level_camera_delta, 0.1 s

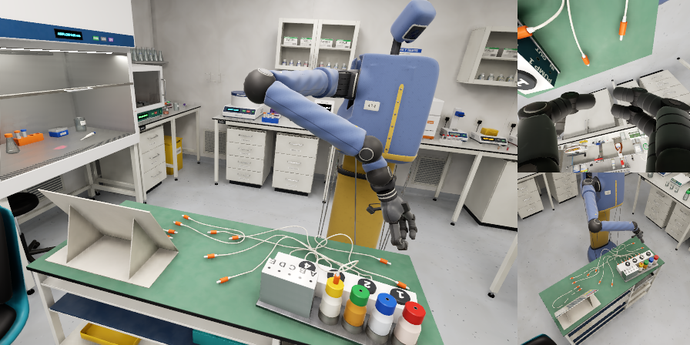R 545 552 786, 50 85 -17, 57 -18 80, 24, tips 0 -24 158, 15 23 160, -15 23 160. Base. Camera 718, 2 38 92, 100 -6 0

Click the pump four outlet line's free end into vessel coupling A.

R512537486500480525501t500500500m500500500 B500500500
